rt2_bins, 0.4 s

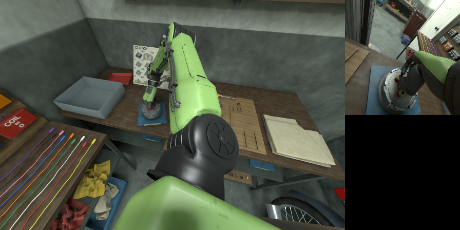R 394 -470 97, -1 0 -100, 4 100 0, 0, tips 16 35 107, 21 55 109, 7 44 73, -10 41 66. Base. Head -66 52. Camera 80 -69 645, 25 -56 -79, -91 -41 0

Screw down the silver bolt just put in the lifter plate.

0 128 128 128 128 128 128 247 129 121 130 127 136 130 128 128 128 128 128 128 128 128 128 128 128
